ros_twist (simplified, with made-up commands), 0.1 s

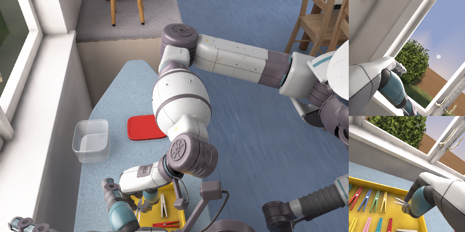R 699 44 941, 7 3 -100, 94 -34 6, 0, tips 21 43 153, 24 71 155, 9 55 88. L 787 200 1244, 60 -76 -26, -80 -56 -22, 119, tips 21 14 152, 30 -130 154, 6 -130 154. Camera 656 443 1671, -9 -70 -71, -99 12 1

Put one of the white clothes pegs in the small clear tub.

right_twist: {linear: {x: -0.002, y: 0.005, z: 0.094}, angular: {x: -0.19, y: -0.17, z: 0.62}}
right_gripper: {position: 0.000}
right_thumb: {thumb_x: 0.000, thumb_y: 0.000, thumb_z: 0.000}
right_index: {index_x: 0.000, index_y: 0.000, index_z: 0.000}
right_middle: {middle_x: 0.000, middle_y: 0.000, middle_z: 0.000}
left_twist: {linear: {x: -0.001, y: 0.004, z: 0.000}, angular: {x: 0.00, y: 0.00, z: 0.00}}
left_gripper: {position: 0.119}
left_thumb: {thumb_x: 0.000, thumb_y: 0.000, thumb_z: 0.000}
left_index: {index_x: 0.000, index_y: 0.000, index_z: 0.000}
left_middle: {middle_x: 0.000, middle_y: 0.000, middle_z: 0.000}
